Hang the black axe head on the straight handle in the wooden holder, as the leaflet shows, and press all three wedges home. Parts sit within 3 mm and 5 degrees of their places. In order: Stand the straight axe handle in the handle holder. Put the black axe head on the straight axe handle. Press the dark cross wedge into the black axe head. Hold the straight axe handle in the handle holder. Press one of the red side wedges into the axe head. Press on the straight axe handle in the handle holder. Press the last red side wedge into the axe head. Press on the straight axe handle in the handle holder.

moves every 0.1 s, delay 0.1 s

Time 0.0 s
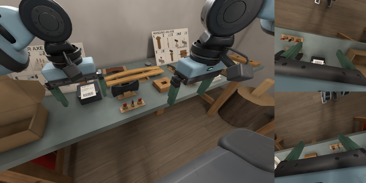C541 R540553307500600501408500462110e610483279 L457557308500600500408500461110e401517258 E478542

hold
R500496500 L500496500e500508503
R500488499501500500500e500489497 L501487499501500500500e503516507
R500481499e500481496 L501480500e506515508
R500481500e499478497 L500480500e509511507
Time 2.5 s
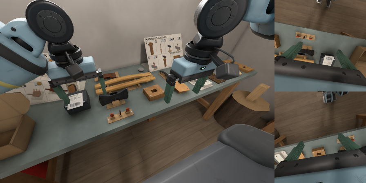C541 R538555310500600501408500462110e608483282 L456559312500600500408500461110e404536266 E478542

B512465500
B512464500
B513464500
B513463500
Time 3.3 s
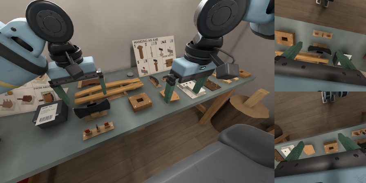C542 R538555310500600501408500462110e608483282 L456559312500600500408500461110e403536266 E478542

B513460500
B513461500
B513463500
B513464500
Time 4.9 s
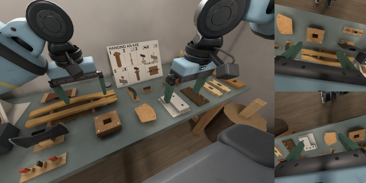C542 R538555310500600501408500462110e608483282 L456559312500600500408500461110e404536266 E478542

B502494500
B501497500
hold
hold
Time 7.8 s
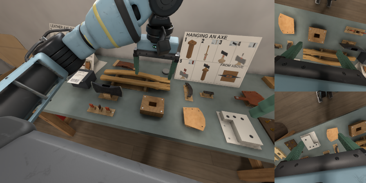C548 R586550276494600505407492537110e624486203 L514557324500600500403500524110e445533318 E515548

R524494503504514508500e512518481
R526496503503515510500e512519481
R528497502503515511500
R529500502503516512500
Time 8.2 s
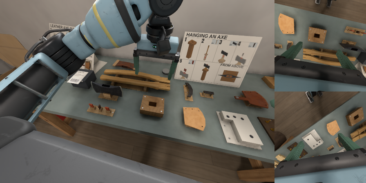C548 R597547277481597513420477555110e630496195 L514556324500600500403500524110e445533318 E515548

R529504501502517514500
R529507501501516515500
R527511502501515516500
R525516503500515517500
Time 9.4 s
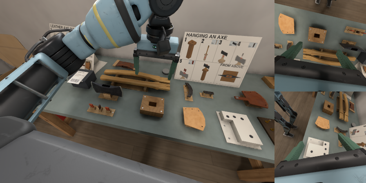C548 R616573289427562527493453588110e642553201 L514557324500600500403500524110e445534318 E515548

R477526540492505514500e492534540
R474524546491506512500e489529543
R471521549491506511500e487524545
R466518550491506509500e484520546
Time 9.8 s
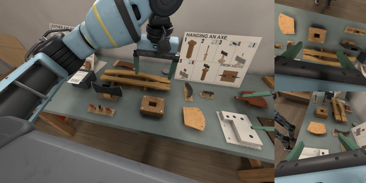C548 R605584307417549526508464593110e637567220 L514557325500600500403500524110e445534319 E515548

R463514550491505507500e482514546
R460510548491504505500e480509546
R458509544491504503500e479505544
R457506541492503502500e478500541
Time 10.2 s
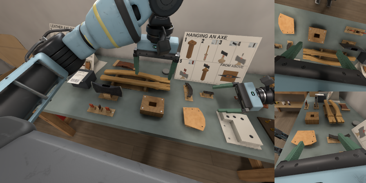C548 R588590328414544524517480596110e628571240 L514557324500600500403500524110e445533318 E515548

R457504538492502501500e477497540
R458502534492502499500e477495537
R459500530494502498500e478492534
R460499527495501497500e477490531
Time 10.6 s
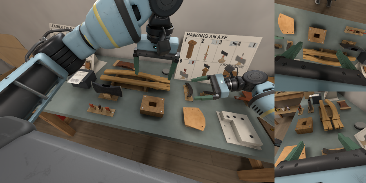C548 R569591344414546521520492598110e618569257 L514557324500600500403500524110e445533318 E515548

R464498524495501497500e477490528
R467497521496501497500e479489524
R470497518497502496500e481489520
R474497514497501496500e483490517
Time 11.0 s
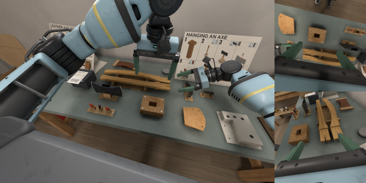C548 R553590354416552519521498598110e608564268 L514556324500600500403500524110e445533318 E515548

R479497512498501497500e485491514
R483498510498501497500e487493510
R486497508499501497500e490493508
R490499504e493496505
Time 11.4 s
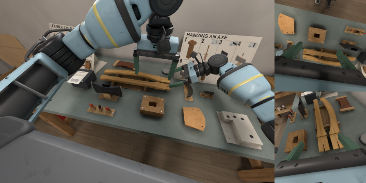C548 R544589359419556518522500598110e602561273 L514556324500600500403500524110e445534318 E515548

R494499503e496497503
hold
hold
hold
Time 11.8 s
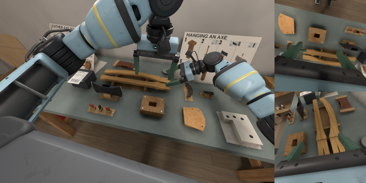C548 R542589360420557518522500597110e601560274 L514557325500600500403500524110e445534318 E515548

hold
R497502500500500500495 L489500499e488496501
R494504501500500500487 L477500499e473490501
R490505502 L463499499e458484499
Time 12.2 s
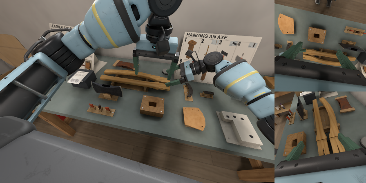C548 R541589360420557518522500597099e600560275 L511556324499600500403499524110e439531319 E515548

R489505502500500499491 L453498498e445478494
R488507502 L447498497e440474488
R487507503500500500490 L446498496e442475483
R487509503 L447500497e445481480
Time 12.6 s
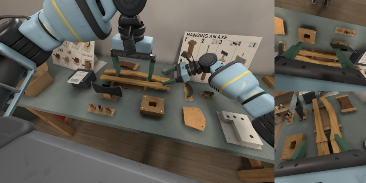C548 R536592361420558518522500597081e597561276 L491556323500600501403500524110e415522314 E515548

R486509503500499500490 L447499497e448491478
R487507502 L448498497e453501478
R486508502500500500492 L446499497
R488507503 L447499498
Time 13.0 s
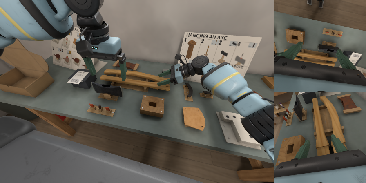C548 R531596363420557518521500598061e592563278 L468556322500600500403500524110e392521303 E515548

R488507502500500500495 L449499498
R491506502 L456498498
R493504502 L465499498
R495502501 L478499499
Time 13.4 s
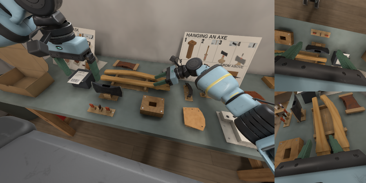C548 R526598364420557518522500598055e589564279 L447555320500600500403500524110e378526293 E515548

R497502501 L487500500
L494500500
R499501500500499500497
hold
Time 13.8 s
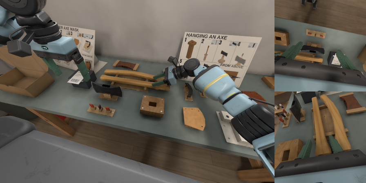C548 R525599364420558518521500598054e588564279 L441555320500600500403500524110e376527290 E515548

R500500500
hold
hold
hold
R492505502
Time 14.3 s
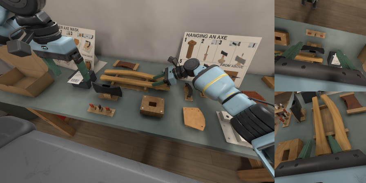C548 R524599364420557517521500598052e587564280 L442555320500600500403500524110e376527290 E515548

R484510504500501500497
R481513504
R482512504
R484512504
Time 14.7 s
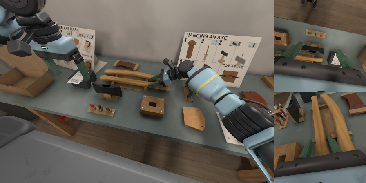C548 R517604365420557518521500598049e580566281 L442555320500600500403500524110e376527290 E515548

R486510503
R492506502
hold
hold
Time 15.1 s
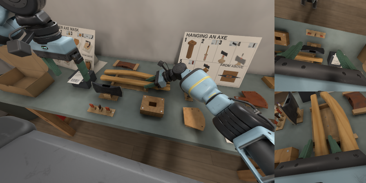C548 R513607366420557518522500598049e576566282 L442555320500600500403500524110e376527290 E515548

R500500500500500500460
R500500500500500500460
R500500500500500500460
R500500500500500500490
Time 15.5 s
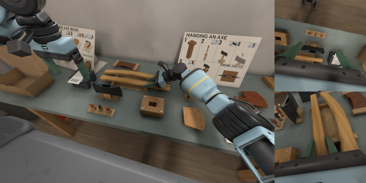C548 R513607366420557518522500598037e576566282 L442555320500600500403500524110e376527290 E515548

R500498500500500500490
R500486500500500500490
R500472500
R501462500
R501460500
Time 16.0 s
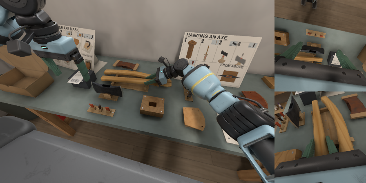C548 R513597366421558518522500598036e579562283 L442555320500600500403500524110e376527290 E515548

R500463500e510483503
R499474500e506486502
R500487500e503493502
R500494500
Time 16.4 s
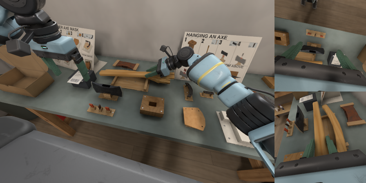C548 R513585366421558518521500598036e582556283 L442555320500600500403500524110e376527290 E515548

hold
hold
R501485496502497498500
R501469491505493494500
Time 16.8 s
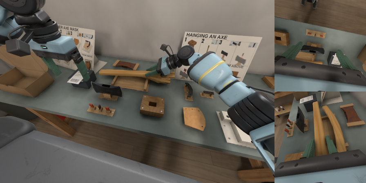C548 R513583365421559517520499598036e582555283 L442555320500600500403500524110e376527290 E515548

R501455488507490491500
R501453486508489490500
R502451486508488489500
R502456486508489489500
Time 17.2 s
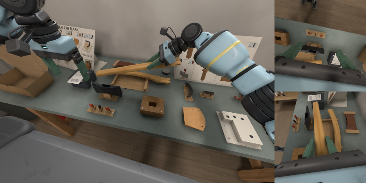C548 R514564360430571512502486599036e584541284 L442555320500600500403500524110e376527290 E515548

R502459486508489489500e498465501
R502464486508488489500
R502467486508488489500
R502469487508489489500
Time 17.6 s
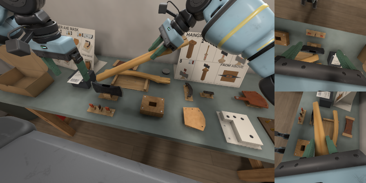C548 R515548353443582509481476595036e582527284 L441555320500600500403500524110e376527290 E515548

R502471487508489489500
R502471487508488489500
R502471487508488489500
R502472487508489489500
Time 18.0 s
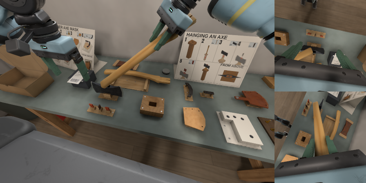C548 R516535348457590511459470586036e579516282 L442555320500600500403500524110e376527290 E515548

R502476487508489489500
R503479487508488489500
R503483488508488489500e499481493
R503486487508489489500
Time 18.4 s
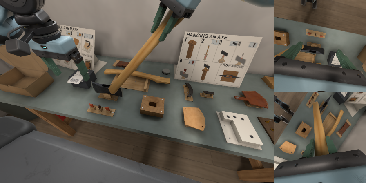C548 R517526342472595516439470573036e577508280 L442555320500600500403500524110e376526290 E515548

R503488487508489489500
R503490488508489488500
R502492488508488488500
R502494488507488489500
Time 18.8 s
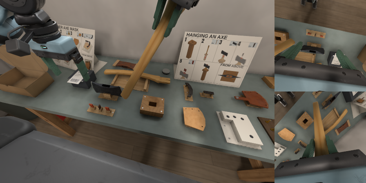C548 R519522337487596525422474558036e579502277 L442555320500600500403500524110e376527290 E515548

R502496487507488489500
R502497488508489488500
R502500488508489488500
R502502488507488488500
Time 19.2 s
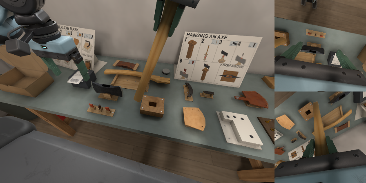C548 R520522331500594535410484540036e581499274 L442555320500600500403500524110e376527290 E515548

R502504488507488488500
R502505489507489489500e506493494
R501505491506491491500
R500503493504493494500
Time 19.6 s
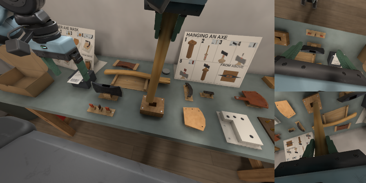C548 R520524327509589546403497524036e584497272 L441555320500600500403500524110e376527290 E515548

R500501496502497497500
hold
hold
R500505499500500499500
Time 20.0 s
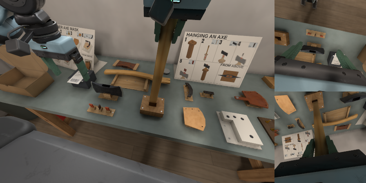C548 R520524326510587547402499521036e584497272 L441555320500600500403500524110e376527290 E515548

R500510498
R500513499499499499500
R500513500
R500513500
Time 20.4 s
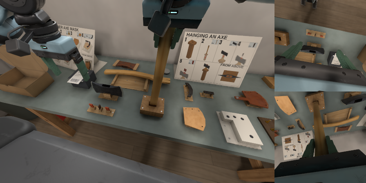C548 R521530325511588547402501520036e585499273 L442555320500600500403500524110e376527290 E515548

R500512499
R500508499
hold
hold
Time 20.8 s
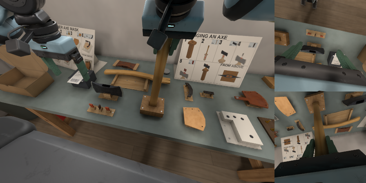C548 R520533325510588547402501520036e586501274 L442555320500600500403500524110e376527290 E515548

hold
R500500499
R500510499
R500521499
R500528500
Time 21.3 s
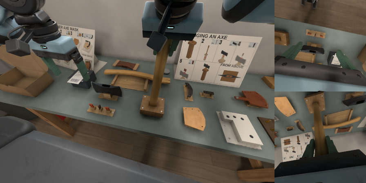C548 R520537325510588547402501520036e587503275 L442555320500600500403500524110e376527290 E515548

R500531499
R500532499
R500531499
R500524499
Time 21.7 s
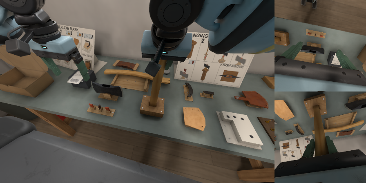C548 R520550325510588547402501520034e588510277 L442555320500600500403500524110e376527290 E515548

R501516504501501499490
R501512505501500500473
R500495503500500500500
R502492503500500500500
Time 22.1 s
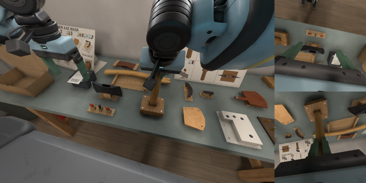C548 R520557324510588546402501520000e588512278 L442555320500600500403500524110e376527291 E515548

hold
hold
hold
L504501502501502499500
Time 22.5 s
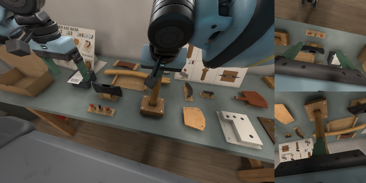C548 R520555324510588546402501520000e589512278 L442555320500600500403500524110e376527291 E515548

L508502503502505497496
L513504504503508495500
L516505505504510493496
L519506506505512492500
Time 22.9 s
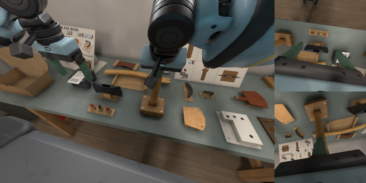C548 R520555324510588546402501520000e589512278 L447556321507600504406505534103e376528291 E515548

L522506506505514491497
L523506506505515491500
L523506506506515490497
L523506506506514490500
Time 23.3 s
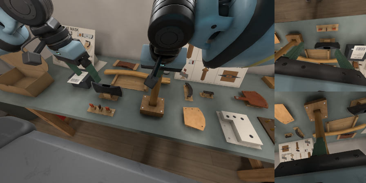C548 R520555324510588546402501520000e589512278 L456559324522597509417513555097e377530292 E515548

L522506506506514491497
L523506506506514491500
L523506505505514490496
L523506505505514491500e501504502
